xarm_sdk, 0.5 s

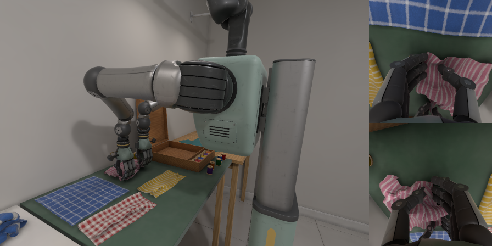R 558 -141 33, 0 0 -100, -100 6 0, 6, tips 0 -14 145, 23 10 147, 0 10 147, -23 10 147. L 548 8 19, -4 0 -100, 100 -1 -4, 21, tips 0 24 144, 23 -14 147, 0 -14 147, -23 -14 147. Base. Camera -90 622 437, 45 -88 -16, -88 -47 5
right.set_servo_cartesian([558.5, -140.7, 32.8, -179.9, 0.1, -93.5])
right.set_gripper_position(42)
right.move_thumb(0.0, -13.7, 144.6)
right.move_index(23.0, 10.2, 146.8)
right.move_middle(0.0, 10.2, 146.7)
right.move_ring(-23.0, 10.4, 146.6)
left.set_servo_cartesian([548.0, 8.1, 18.6, -177.8, 0.3, 89.6])
left.set_gripper_position(139)
left.move_thumb(0.0, 24.2, 144.4)
left.move_index(23.0, -13.7, 146.5)
left.move_middle(0.0, -14.2, 146.6)
left.move_ring(-23.0, -13.6, 146.6)
base.move(0.0, 0.0, 0.0)

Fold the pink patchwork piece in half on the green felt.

right.set_servo_cartesian([558.8, -140.8, 32.5, -179.9, 0.1, -93.5])
right.set_gripper_position(0)
right.move_thumb(0.0, 3.9, 136.5)
right.move_index(23.0, -0.2, 142.7)
right.move_middle(0.0, -1.2, 142.9)
right.move_ring(-23.0, 0.9, 142.6)
left.set_servo_cartesian([546.2, 7.8, 15.4, -177.1, 0.3, 89.5])
left.set_gripper_position(0)
left.move_thumb(0.0, -9.9, 127.2)
left.move_index(23.0, 4.9, 138.2)
left.move_middle(0.0, 4.9, 138.2)
left.move_ring(-23.0, 5.1, 138.2)
base.move(-0.1, 0.1, 0.0)
